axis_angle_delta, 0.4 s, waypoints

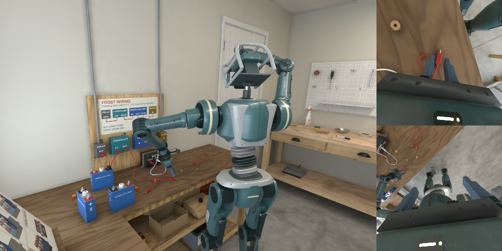R 337 -103 638, 0 0 -100, 0 -100 0, 110. L 289 328 45, -7 -36 -93, -99 15 2, 24. Base. Camera -898 559 654, 94 -26 -22, -26 -97 3

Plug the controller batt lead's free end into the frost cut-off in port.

right position: 0.0 0.0 0.0
left position: 0.1 0.0 -2.4; rotation: 0.63 -0.76 -0.16 0.1
base: 0.0 0.0 0.0
